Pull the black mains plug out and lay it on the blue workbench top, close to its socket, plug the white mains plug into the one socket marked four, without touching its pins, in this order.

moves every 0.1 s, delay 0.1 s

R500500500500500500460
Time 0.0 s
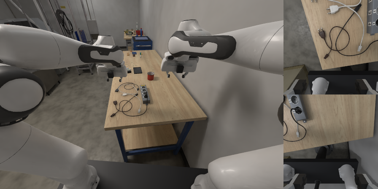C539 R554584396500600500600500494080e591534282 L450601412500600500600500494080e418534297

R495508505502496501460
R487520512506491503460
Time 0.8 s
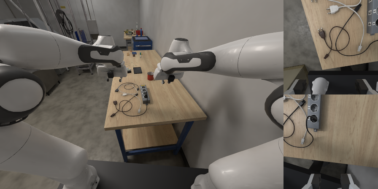C539 R541603408489598516596506526032e589534288 L450601412500600500600500494080e418534297

R481532519510486504500
R480532518510486504500
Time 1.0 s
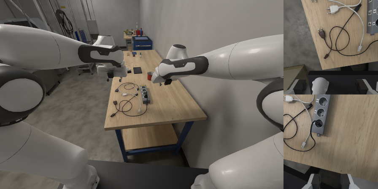C539 R537610412484596521593508537032e588535292 L450601412500600500600500494080e418534297

R480531518510486505500
R481532519509486505500
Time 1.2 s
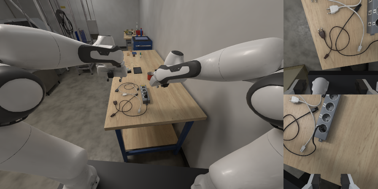C539 R533617416478594526588507548032e587536297 L450601412500600500600500494080e418534297

R481532518509486504500
R480532518510486504500
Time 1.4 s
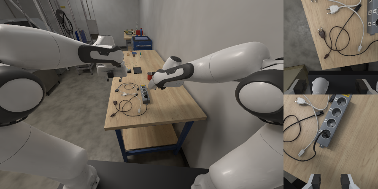C539 R528624420472592529582507557032e585537303 L450601412500600500600500494080e418534297

R480532517510486505500
R481532517509487505500
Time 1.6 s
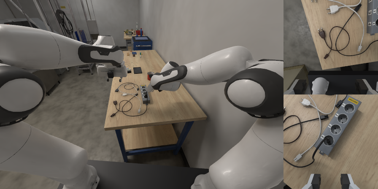C539 R524631424466588532574505567032e583540309 L450601412500600500600500494080e418534297

R483528515509488504500
R485524513508490503500
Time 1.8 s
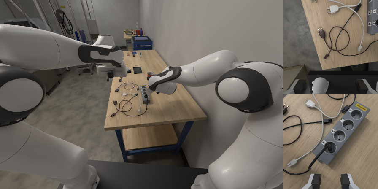C539 R520638427459585533567503574032e581543316 L450601412500600500600500494080e418534297

R491516509505494502500
R496507503
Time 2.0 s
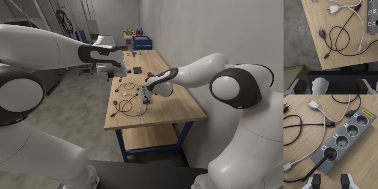C539 R517643430455583534561500579032e580546322 L450601412500600500600500494080e418534297

R499500500
hold
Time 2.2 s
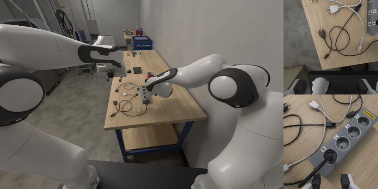C539 R516643430455582535561500579032e580548324 L450601412500600500600500494080e418534297

hold
hold
